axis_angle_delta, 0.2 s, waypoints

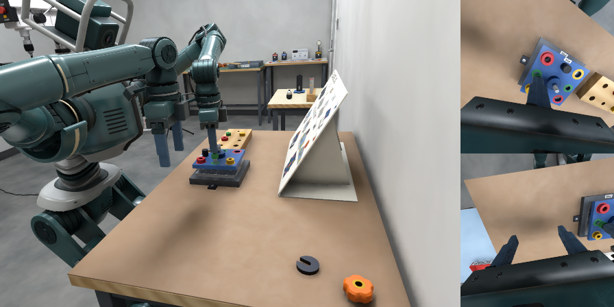R 359 -193 164, -1 0 -100, -10 99 0, 81. L 389 -8 107, 0 3 -100, -26 97 3, 0. Base. Camera 658 -741 395, -27 89 -37, 96 26 -7

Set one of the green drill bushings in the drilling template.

right position: 0.1 0.0 0.0; rotation: -0.21 -0.97 -0.11 0.8
left position: 0.0 0.0 -1.8; gripper: 0.0
base: 0.0 0.0 0.0
